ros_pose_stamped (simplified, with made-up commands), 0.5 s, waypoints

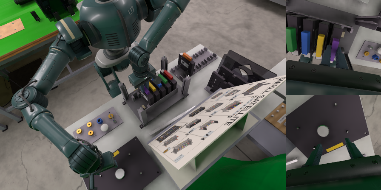R 543 -387 113, 0 0 -100, -27 -96 0, 62. L 358 -62 157, -1 0 -100, 0 -100 0, 14. Base. Camera 731 -255 763, -49 23 -84, 57 81 -11
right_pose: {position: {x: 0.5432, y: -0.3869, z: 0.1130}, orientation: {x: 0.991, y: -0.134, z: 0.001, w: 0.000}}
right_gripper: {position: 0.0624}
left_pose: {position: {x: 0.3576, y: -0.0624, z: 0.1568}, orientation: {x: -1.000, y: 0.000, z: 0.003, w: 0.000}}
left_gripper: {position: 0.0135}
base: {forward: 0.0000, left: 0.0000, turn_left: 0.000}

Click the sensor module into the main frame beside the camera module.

right_pose: {position: {x: 0.5437, y: -0.3870, z: 0.1125}, orientation: {x: 0.991, y: -0.134, z: 0.000, w: 0.000}}
left_pose: {position: {x: 0.3584, y: -0.0615, z: 0.1457}, orientation: {x: -1.000, y: 0.001, z: 0.003, w: 0.001}}
left_gripper: {position: 0.0000}
